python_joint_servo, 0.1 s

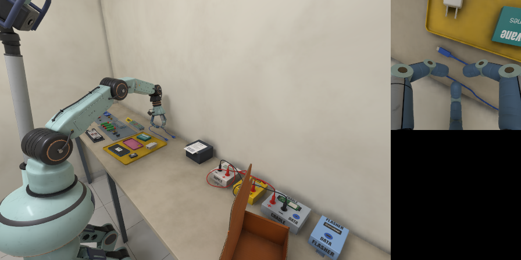R joints -25 54 48 -17 79 -54, 582 213 81, -5 -26 -96, 12 96 -27, 25, tips 0 -21 133, 17 10 133, -18 10 133. Torso joints 243. Base. Camera -37 -824 629, 60 67 -43, 74 -67 1
arm.servo_j([-0.429, 0.934, 0.843, -0.294, 1.380, -0.936])
arm.gripper.move(0.025)
arm.move_thumb(0.000, -0.021, 0.133)
arm.move_index(0.017, 0.010, 0.133)
arm.move_middle(-0.018, 0.010, 0.133)
torso.move(0.243)
base.move(0.000, 0.000, 0.000)

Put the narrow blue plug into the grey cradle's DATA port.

arm.servo_j([-0.448, 0.979, 0.805, -0.359, 1.396, -0.969])
arm.move_index(0.017, 0.010, 0.132)
arm.move_middle(-0.017, 0.011, 0.133)
